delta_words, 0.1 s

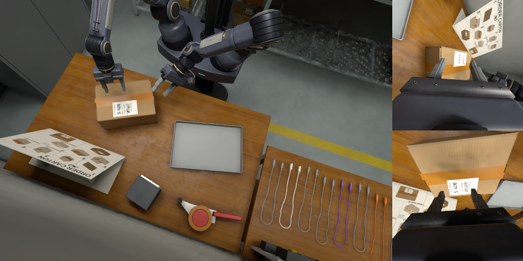R -308 915 506, 4 97 -26, 99 0 16, 64. L -104 893 489, -64 60 -48, -63 -77 -10, 60. Base. Camera 1937, 6 94 33, 100 -6 0

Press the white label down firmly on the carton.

R left 13 up 26 away 18 tipaway 0 L right 0 tipaway 0 B500500500
